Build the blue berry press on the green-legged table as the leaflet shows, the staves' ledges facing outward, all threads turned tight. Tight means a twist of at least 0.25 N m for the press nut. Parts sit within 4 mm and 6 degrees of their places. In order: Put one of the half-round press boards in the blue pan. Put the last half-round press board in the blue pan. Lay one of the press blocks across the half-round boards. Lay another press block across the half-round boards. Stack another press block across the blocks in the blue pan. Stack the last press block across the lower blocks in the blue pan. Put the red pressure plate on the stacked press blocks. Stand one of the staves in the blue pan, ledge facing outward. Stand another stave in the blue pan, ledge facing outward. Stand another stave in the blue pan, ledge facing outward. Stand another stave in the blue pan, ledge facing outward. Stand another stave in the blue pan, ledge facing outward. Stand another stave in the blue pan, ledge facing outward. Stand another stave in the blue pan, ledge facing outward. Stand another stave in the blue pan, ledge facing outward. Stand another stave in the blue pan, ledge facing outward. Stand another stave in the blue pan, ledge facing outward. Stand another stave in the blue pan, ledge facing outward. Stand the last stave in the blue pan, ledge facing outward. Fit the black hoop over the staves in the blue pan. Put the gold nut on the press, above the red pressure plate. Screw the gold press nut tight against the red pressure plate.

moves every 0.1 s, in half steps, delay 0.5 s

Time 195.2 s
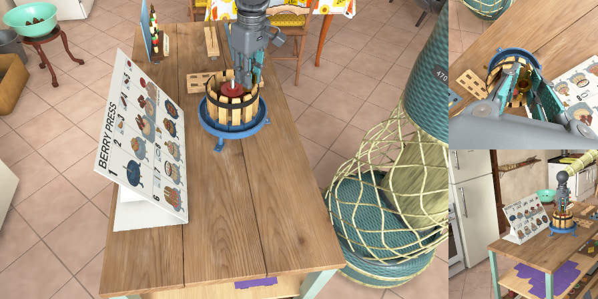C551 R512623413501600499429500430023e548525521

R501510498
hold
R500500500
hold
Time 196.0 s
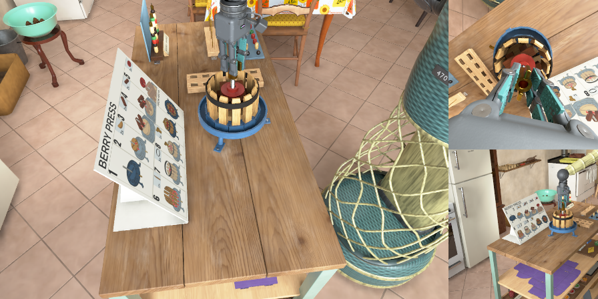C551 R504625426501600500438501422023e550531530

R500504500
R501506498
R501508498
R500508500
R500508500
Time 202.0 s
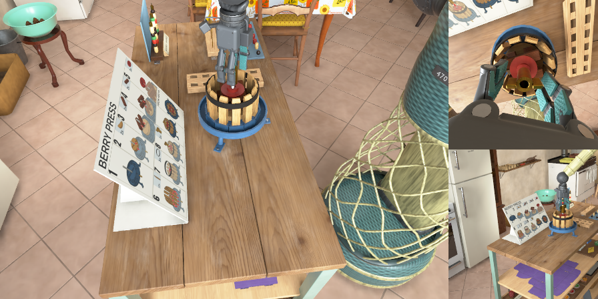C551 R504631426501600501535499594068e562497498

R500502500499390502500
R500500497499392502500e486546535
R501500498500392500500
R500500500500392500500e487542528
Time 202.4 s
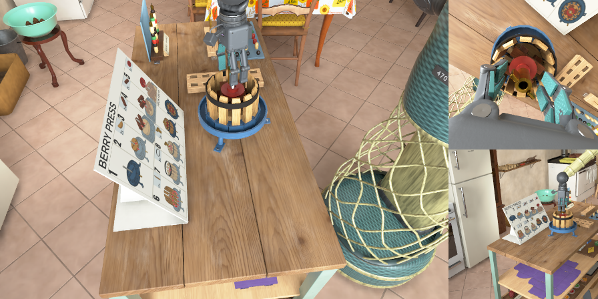C551 R504631426501600500450500587068e556510513

R500500500500392500500
R501500498500392500500e488538524
R501500498500394500500
R501500498498394499500e489536519
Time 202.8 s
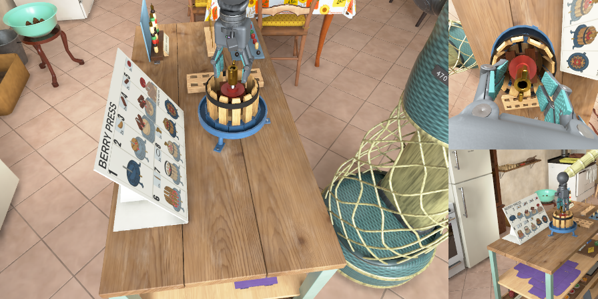C551 R504631426501600500403501522068e552520522

R501500498498392499500
R500500500500392500500e491532513
R500500500500394500500
R501500498500394500500e492530512
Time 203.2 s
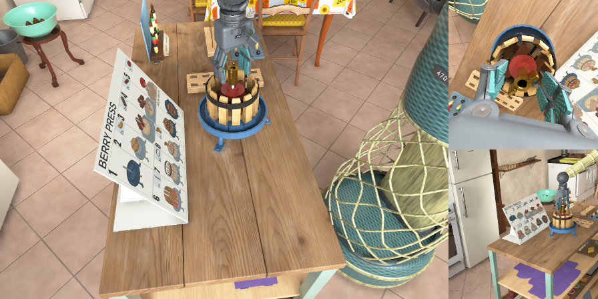C551 R504631426501600500417501445068e550529527

R501498498499396502500
R501500498498398499500
R500500500500398500500e494524510
R501502498500420500460
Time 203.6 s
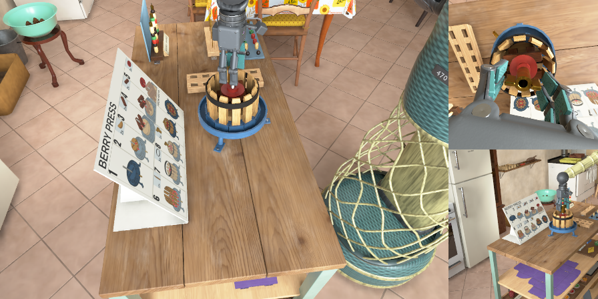C551 R504631426501600500482500402068e548535531

R501500498500460500460
R501498498500490500460
R501498498500500500467
hold
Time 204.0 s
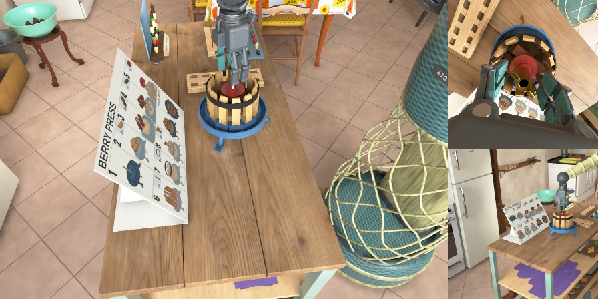C551 R504631426502600500556499417068e547541533

hold
hold
hold
R500500500500544500500
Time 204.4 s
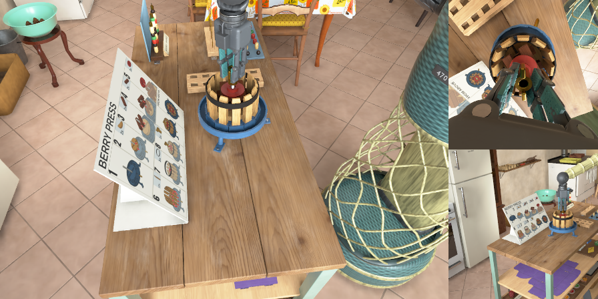C551 R504631426501600500576499435026e546543534

R500500500500586500500e505484497
R500500500500602500500
R502500501500604500500e506478492
R502500501500604500500
R501500498500604500500e506476490
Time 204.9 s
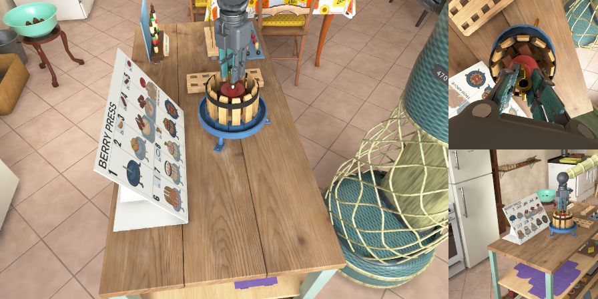C551 R504631426501600500574499433025e546543534

R501500498501604498500
R501500498501606498500e506472484
R501500498503606500500
R501500498503608500500e508468481
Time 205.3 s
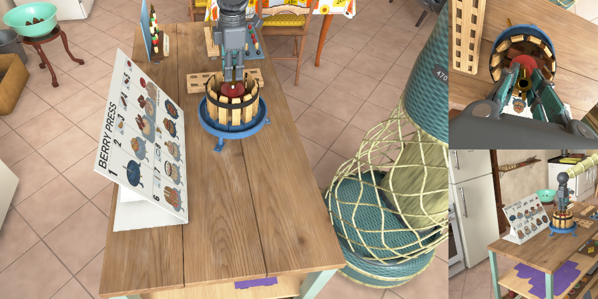C551 R504631426501600500507500400025e547539532

R501500498503608500500
R500500497501608498500e508466478
R501500496500608500500
R501500496500608500500e511462472
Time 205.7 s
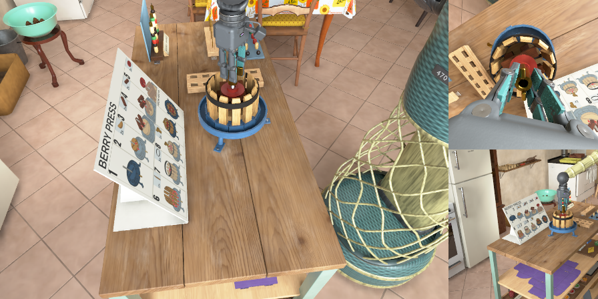C551 R504631426501600499435500424025e549533530

R498500496500608500500
R498500496500608500500e513458466
R498500496501610498500
R498500496501612498500e518452455
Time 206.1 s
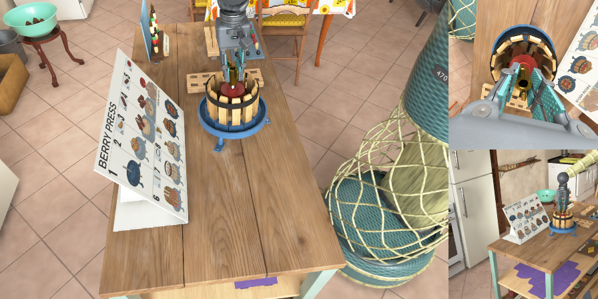C551 R504631426501600500400501495025e551526526

R498500496502614501500e520450452
R498500496502614501500
R497500497502616501500e523442436
R497500497502618501500
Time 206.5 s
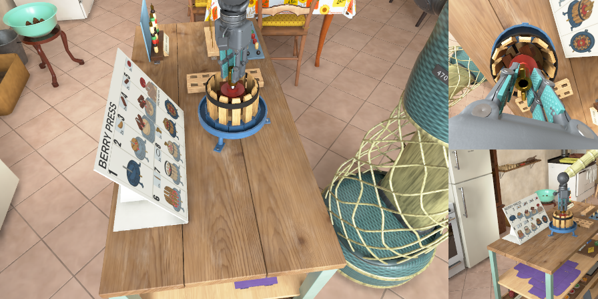C551 R504631426502600500427501568025e553517520

R497500497503618500500e529442420
R497500497503618500500e530446412
R497500497504618501500e532448407
R497500497504618501500
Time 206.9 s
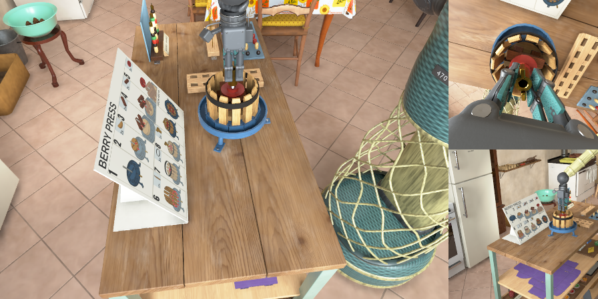C551 R504632426502600499503501600025e558506510

R498500499503620500500e533456397
R498500499503608500500
R498498499503564500500
R498498499503522500500e508494478
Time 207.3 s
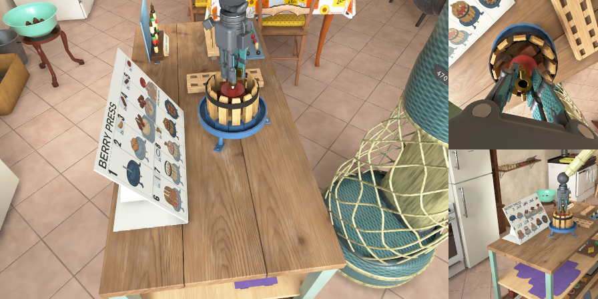C551 R504632426502600499579499561025e563495495

hold
hold
R500500500500500500500
hold
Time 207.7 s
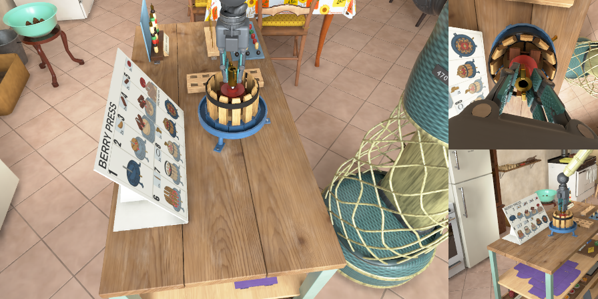C551 R504632426502600499599498485025e570486475

hold
hold
R500500500500500500500
hold
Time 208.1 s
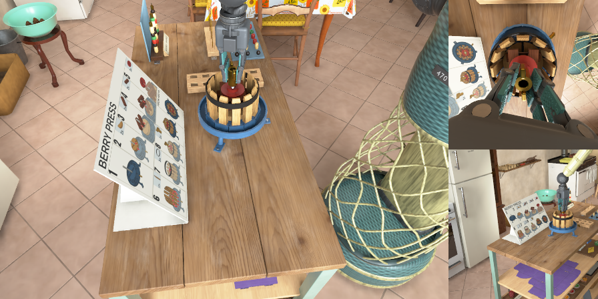C551 R504632426502600500598498481025e570485472

hold
hold
R500500500500500500540
R500500500500500500540
R500500500500500500540
R501500498500500500526
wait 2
R500498500500498500500
R500498500500462500500
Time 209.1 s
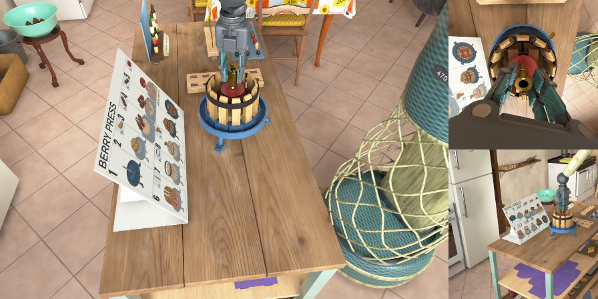C551 R504632426502600500598498480042e570485472

R500498500499416502500e477522570
R499500502499390502500
R497500503500382500500e466544595
R500500500500382500500
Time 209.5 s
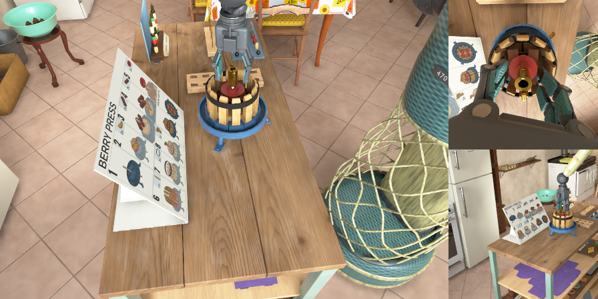C551 R504632426502600500598498480068e570485472

R501500498500382500500e467554588
R501500498500382500500
R500502500498382499500e469560576
R500500500498384499500e472560570
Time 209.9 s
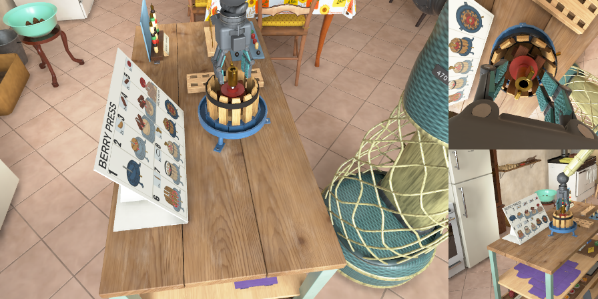C551 R504632426501600500591499542068e567489483

R500500500500388500500e475556560
R501500498500388500500
R503500497500388500500e480552546
R501500498500388500500
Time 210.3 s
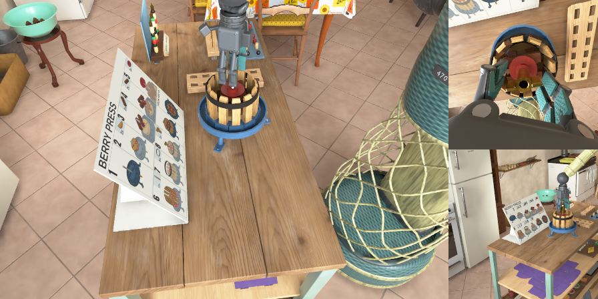C551 R504632426501600500524500597068e560500502

R500500500500390500500e485548537
R500500500498392499500
R501500498498394499500e488542529
R501500498500394500500
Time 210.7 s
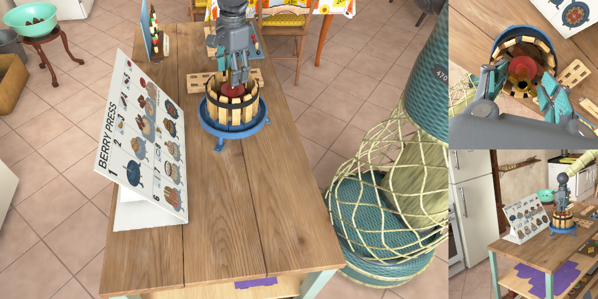C551 R504632426501600500443501582068e555512515

R501500498500392500500e488538524
R501500498499392502500
R500502500500392500500e490536521
R500500500500392500500
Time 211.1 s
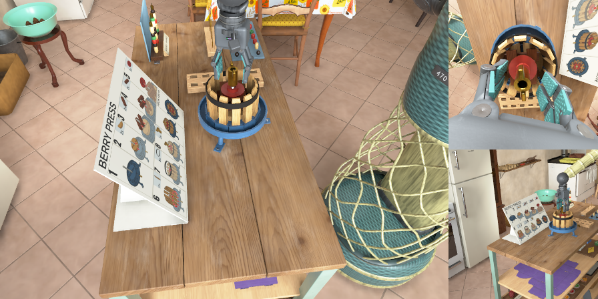C551 R504632426502600500401502515068e551523523

R501500498498394499500
R501498498498394499500e493530515
R501500498500394500500
R500500500499394502500e492528512
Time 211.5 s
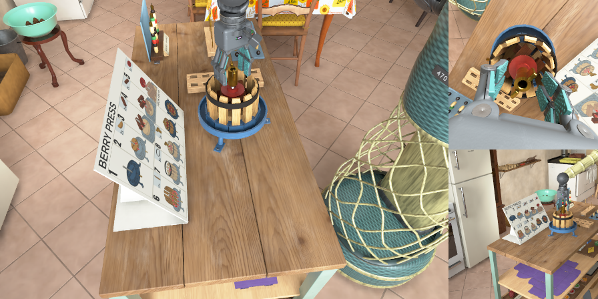C551 R504632426501600500421501439068e549530528

R501500498500396500500
R501500498500398500500e494526510
R501500498500402500460
R500500500498436499460
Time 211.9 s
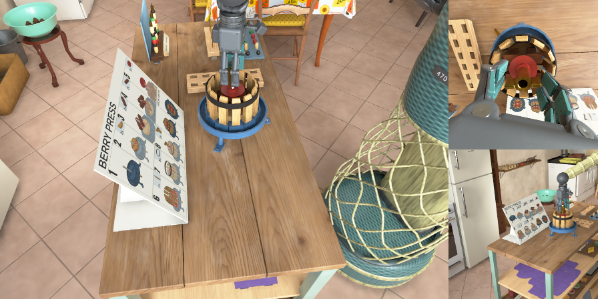C551 R504632426502600500489500401068e547537531

R500500500500476500460
R500500500500496500490
R500500500500500500489
hold
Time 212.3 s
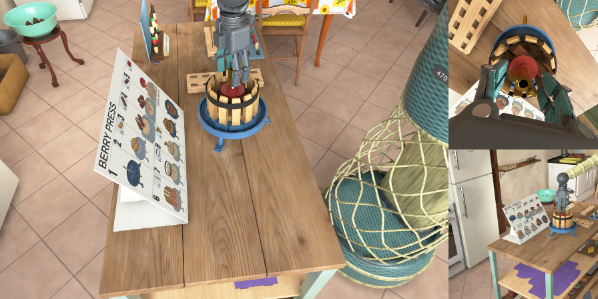C551 R504632426501600500561500421067e546542533

hold
hold
hold
hold
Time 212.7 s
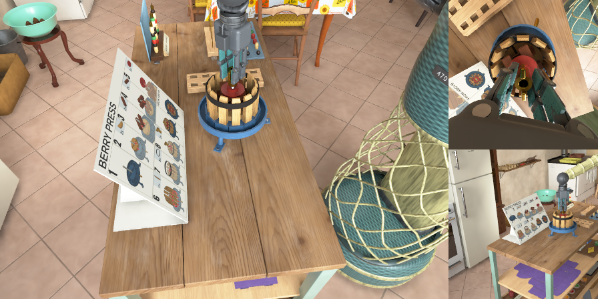C551 R504632426502600500576499435036e546544534

R500500500502544501500
R500500500502586501500e502484494
R500500500502602501500
R500500500502604501500
R500500500503604500500e505476488
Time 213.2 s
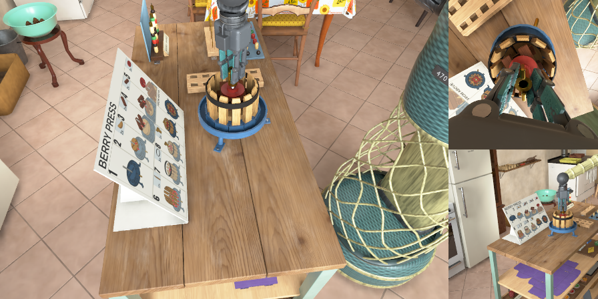C551 R504632426502600500576499435025e546544534

R500500500503602500500
R500500500501604498500
R501500498503606500500e506472484
R501500498502606501500
